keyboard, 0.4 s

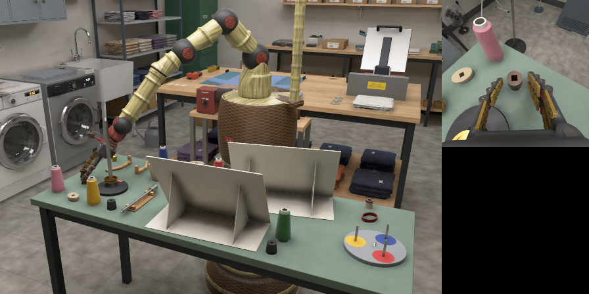R -592 762 1684, -62 77 -13, -21 0 98, 62. Base. Camera 805, 0 35 94, 100 -1 0

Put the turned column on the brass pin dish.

> a1 f4 s1
